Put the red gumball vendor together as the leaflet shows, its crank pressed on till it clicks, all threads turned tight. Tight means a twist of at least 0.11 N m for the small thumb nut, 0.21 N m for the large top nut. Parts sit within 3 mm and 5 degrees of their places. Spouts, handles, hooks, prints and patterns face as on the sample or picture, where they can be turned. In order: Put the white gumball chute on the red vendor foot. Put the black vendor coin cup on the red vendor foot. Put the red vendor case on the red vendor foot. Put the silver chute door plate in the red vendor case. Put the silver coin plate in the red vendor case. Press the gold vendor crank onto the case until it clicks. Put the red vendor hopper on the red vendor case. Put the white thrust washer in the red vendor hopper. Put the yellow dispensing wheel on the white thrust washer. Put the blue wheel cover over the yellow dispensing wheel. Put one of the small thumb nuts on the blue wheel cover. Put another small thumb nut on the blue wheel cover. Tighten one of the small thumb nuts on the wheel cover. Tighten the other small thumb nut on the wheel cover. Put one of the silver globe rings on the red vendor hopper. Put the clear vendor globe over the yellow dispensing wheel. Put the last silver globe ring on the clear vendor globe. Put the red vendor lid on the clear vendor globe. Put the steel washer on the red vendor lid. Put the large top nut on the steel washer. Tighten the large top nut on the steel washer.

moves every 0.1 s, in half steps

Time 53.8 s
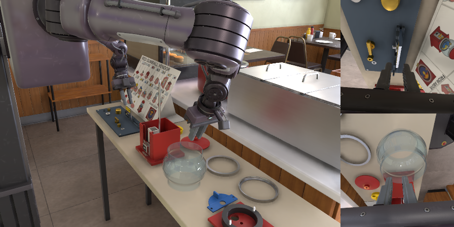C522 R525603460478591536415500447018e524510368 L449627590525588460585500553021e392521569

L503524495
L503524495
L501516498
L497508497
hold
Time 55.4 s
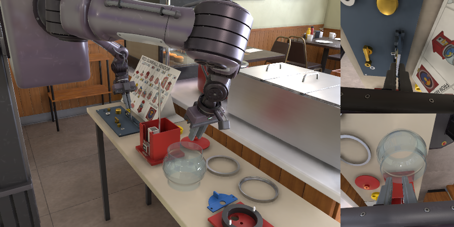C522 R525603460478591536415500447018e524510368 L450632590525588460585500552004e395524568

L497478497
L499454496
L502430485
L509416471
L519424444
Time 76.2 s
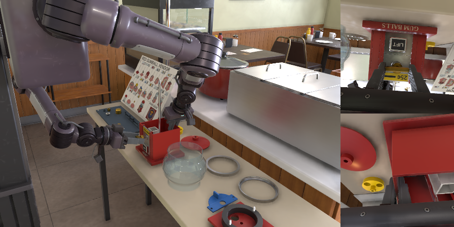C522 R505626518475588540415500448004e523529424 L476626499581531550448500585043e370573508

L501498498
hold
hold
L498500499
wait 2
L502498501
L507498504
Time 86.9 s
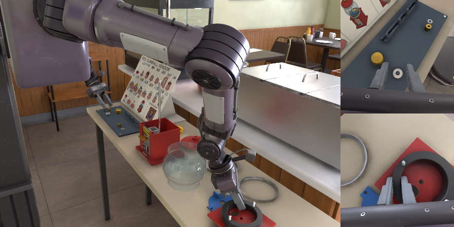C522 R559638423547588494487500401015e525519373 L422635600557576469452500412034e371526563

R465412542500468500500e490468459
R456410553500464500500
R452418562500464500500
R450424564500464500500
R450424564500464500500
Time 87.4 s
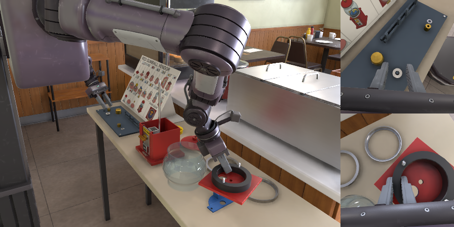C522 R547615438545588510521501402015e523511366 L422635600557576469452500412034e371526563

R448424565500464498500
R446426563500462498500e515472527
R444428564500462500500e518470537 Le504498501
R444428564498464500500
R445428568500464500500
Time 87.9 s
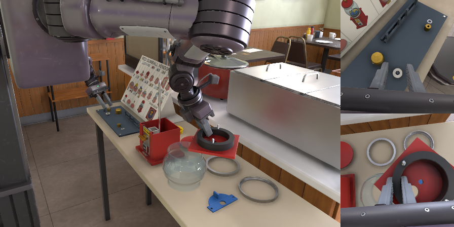C522 R533595457539588525553501415015e526504372 L421635600557576469452500412034e371525563

R445430566500464500500
R443428566500464498500
R442428564500464498500
R441430567500462500500e509460558
R441430567500462500500e505458561
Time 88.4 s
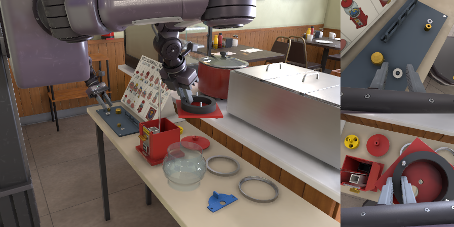C522 R517576476528588537579500439015e530495386 L422635600557576469452500412034e371525563

R441432567500464500500e503460559
R441434567502464500500
R439442567501464498500
R440454565500466498500
R458488546500474500500
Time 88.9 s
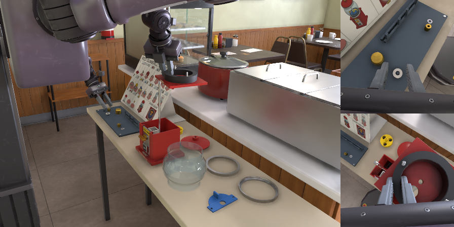C522 R500560496514589544595500470015e529486403 L422635600557576469452500412034e371525563

R479516522502484500500
R493518504
hold
hold
R499496496500500498500
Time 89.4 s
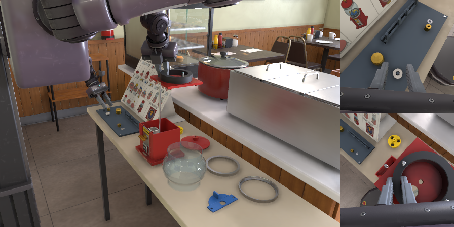C522 R498563499510588546597501477015e530489406 L422635600557576469452500412034e371525563

R494498501
R479498516500498498500
R462498530
R447500544499496496500
R441500550e475488587
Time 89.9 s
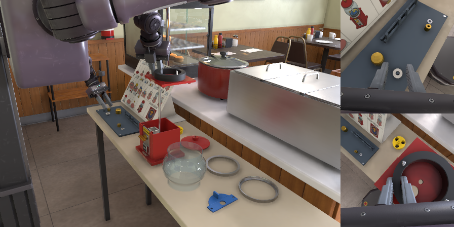C522 R490564506510589545598499479015e527488418 L422635600557576469452500412034e371525563

R449498542500498498500e473488573
R462498528500498498500
R480502511
R496506499
R503506495
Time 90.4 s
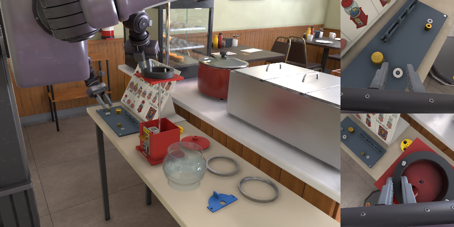C522 R482565514510589545598499480015e523487429 L422635600557576469452500412034e371525563

R501506496
R499506496
R497506497
R499508496
R501506496
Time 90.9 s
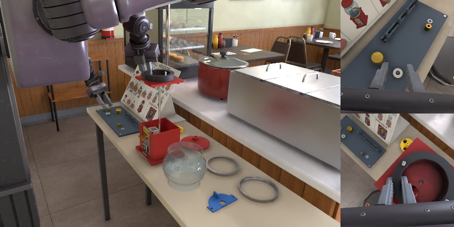C522 R482568514511589545598498480015e523488430 L422635600557576469452500412034e371525563

R499504496
hold
R499496496
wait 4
R499494494
hold
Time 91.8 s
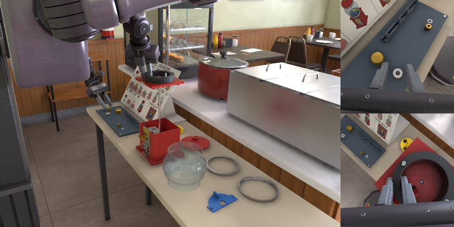C522 R482568513510589545598499480015e524489430 L422635600557576469452500412034e371525563

hold
hold
R499520494
R499544494
R499558496
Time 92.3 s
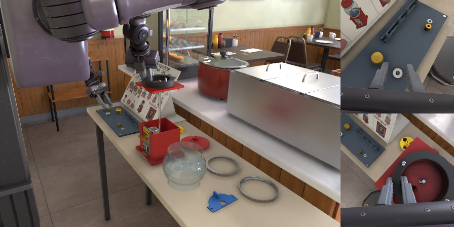C522 R482575513511589545598498480015e524491430 L422635600557576469452500412034e371525563

R499566496
R499568496
R499568496
R499566494
R500566494
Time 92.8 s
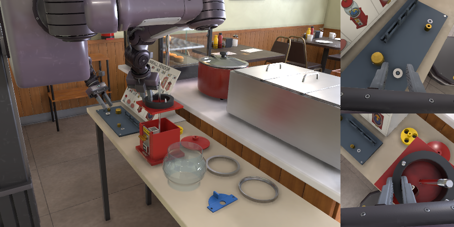C522 R482594513510589545598499480015e524503432 L422635600557576469452500412034e371525563

R501566496e497534511
R499564496e493534512
R499554496e492532510
R499542496e494522510
R499528496
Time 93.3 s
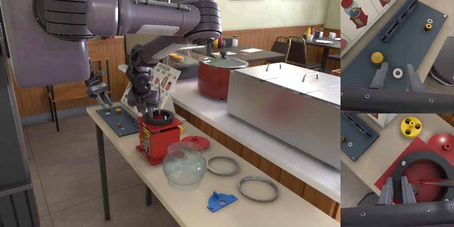C522 R482610513510589545598499480015e523512434 L422635600557576469452500412034e371525563

R499516496
R499512496
R499510496
hold
R499500496
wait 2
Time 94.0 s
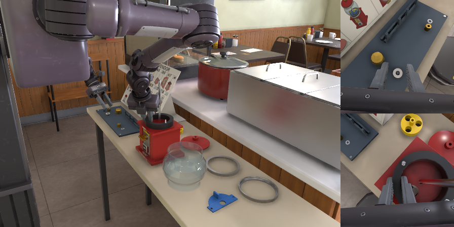C522 R482613513510589544598498480015e522514435 L422635600557576469452500412034e371525563

R499500496500500500510
R499500496500500500508
R499500496502500500500
R500500498
hold
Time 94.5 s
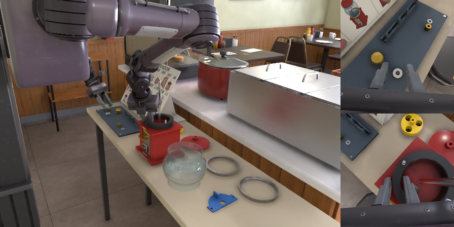C522 R482614513510589545598499480023e522514435 L422635600557576469452500412034e371525563

hold
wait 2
L500518494502500501500
L499538490
L500540492
L499528496500498500500
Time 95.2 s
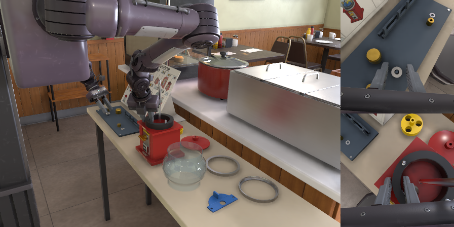C522 R482614513510589545598499480023e522514435 L422642599556577469452500412034e374530562

L499514496
hold
hold
L499496496500500500466
hold
hold
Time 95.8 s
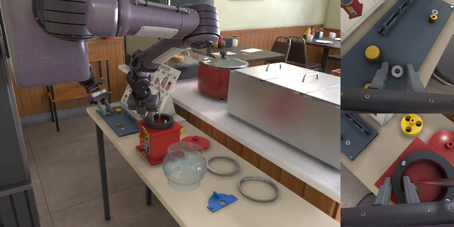C522 R482614513510589545598499480022e522514435 L422644599557577470453500412034e375532562

hold
hold
hold
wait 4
L499496494
hold
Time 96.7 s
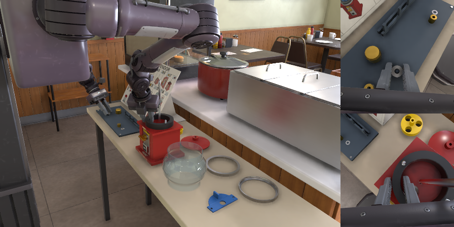C522 R482614513510589545598499480022e522514435 L422644599557577470453500412020e374531562

hold
hold
R498478492 L501474496
R498456486 L504450491
R506438474498504500500 L518430473
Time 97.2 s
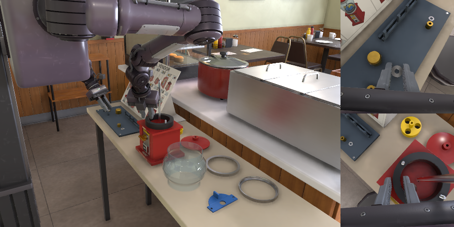C522 R482608511510589545598499480023e523512433 L423637598557577470453500412020e371526562

R516430457498510500519 L535422452
R533442434499514502500 L544422439
R549462417497518503500 L553428433
R557480409497518503500e524474415 L556432430
R561490408496518501500 L556436430
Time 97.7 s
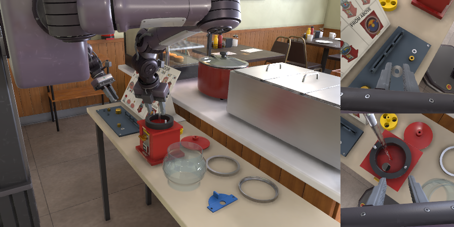C522 R494596491515590541594500465042e530502415 L436617581557577470453500412020e361507561

R561500408496520501500 L556438430
R559506408498520500500 L556438430
R559510408498518500500 L556440430
R562514410498518500500e487496394 L556440428
R560522412498518500500 L556440428
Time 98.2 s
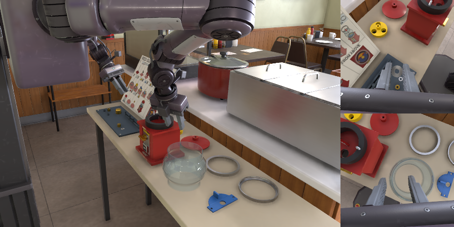C522 R511599467521591536586500449042e530501386 L452601562557577470453500412020e358499559

R558526413498518500500e470520392 L556442430
R560530412500520500500e459528389 L558442429
R561536414500520500500e456524402 L558444427
R557544417500518500500e450528418 L558444427
R556548422500518500500 L558442429
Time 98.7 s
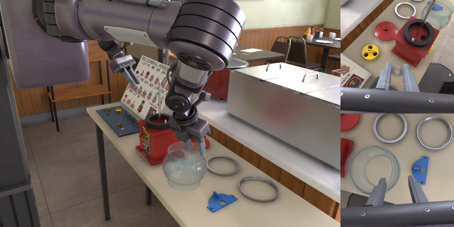C522 R527609444526592531575500434042e518507358 L469585543557577470453500412020e359501560

R553558426500520498500 L558444429
R550566436500520498500e479522476 L558446429
R540576446500518500500 L558448429
R531580461500516500500 L558448427e576554524
R521568478501514498500 L560450427e592556522
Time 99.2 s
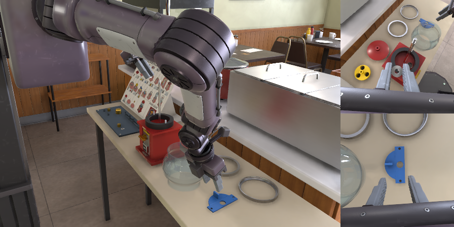C522 R539629429531591525563500422042e514514353 L485571523557577470453500412020e372515566

R509550487501510498500 L560452427e605556516
R502524493 L557460425e614546510
R498506499500502500500 L554472430
L537498451
L516522475
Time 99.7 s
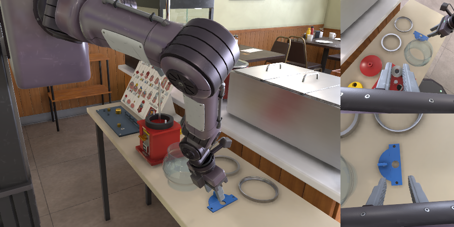C522 R540634428533591525560500420042e516516356 L500565506556577470453500412020e399526568

L502520491
R496496501
L496500501
hold
hold
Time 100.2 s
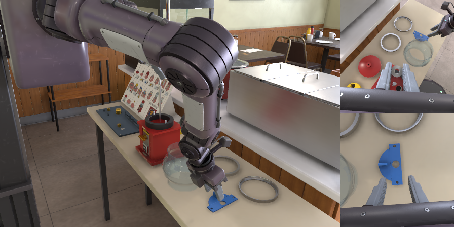C522 R540634428533591525560500420042e516516356 L500567506557577470453500412020e400527567

hold
L497500503
R497498503
hold
hold
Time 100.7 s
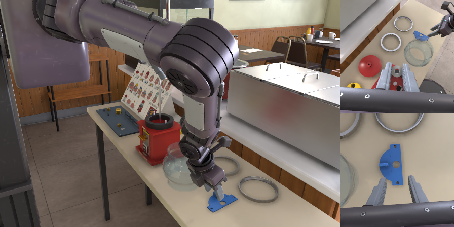C522 R540634429533591525560500420042e516516356 L500567506557577470453500412020e399527567

hold
L487500505
L478500512
L475498515
L478500512
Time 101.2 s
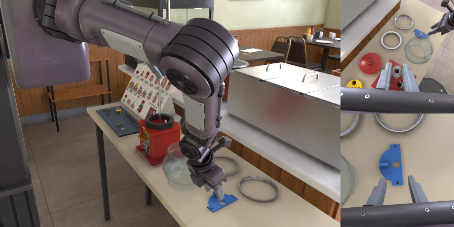C522 R540634429533591525560500420042e516516356 L496567509557577470453500412020e395526568

L485504506
R500500500 L494508501
L500510500
L500510500
L498508499
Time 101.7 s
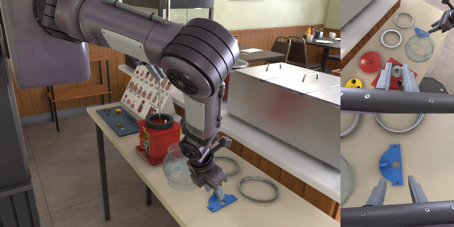C522 R540634429533591525560500420042e516517356 L495570509557577470453500412020e392526567

L496508499
hold
hold
hold
L498522500
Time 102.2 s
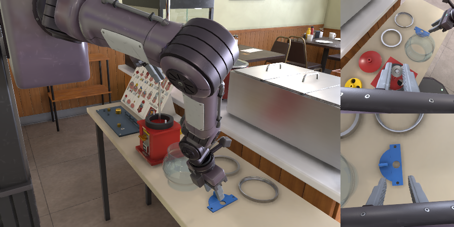C522 R540634429533591525560500420042e516517356 L495571509557577470453500412020e392526567

L498546500
L498560500
L496566501
L496568501
L498570500
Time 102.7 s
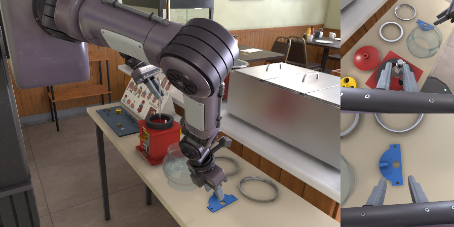C522 R540634429533591525560500420042e516517356 L495589509557577470453500412019e389532565

L498570500
L496568501
L496566501
L498564500
L498554500
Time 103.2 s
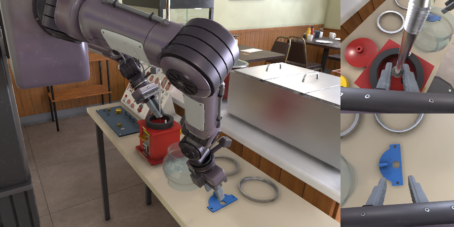C522 R540634429533591525560500420042e516517356 L495608509556577470453500412019e388538562

L496540501
L496526501
L498516500
hold
L498500500
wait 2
L498500500500500500510
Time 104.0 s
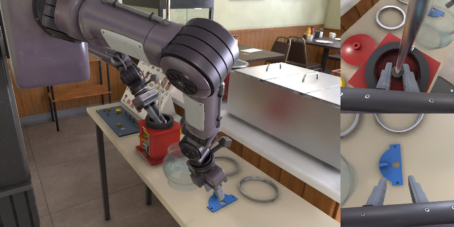C522 R540634429533591525560500420042e516517356 L495613509557577470453500412019e389541561

L498500500500500500508
hold
L496500501
hold
hold
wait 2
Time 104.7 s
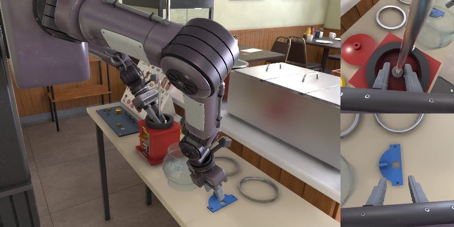C522 R540634429533591525560500420042e516517356 L495613510557577470453500412027e388541561

L488484503
L480466509
L471444516
L465430523500496500505
L474430542501486504500
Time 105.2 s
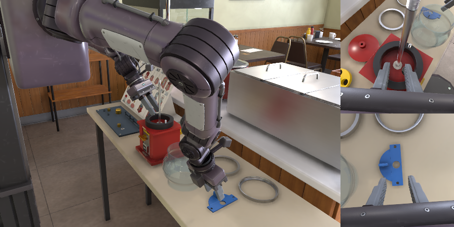C522 R540634429533591525560500420042e516517356 L489603513557577471454500411027e382532564

L491444560501476506500
L517480576501470504500
L538518583501470504500
L544544582501470504500
L542558576502470501500
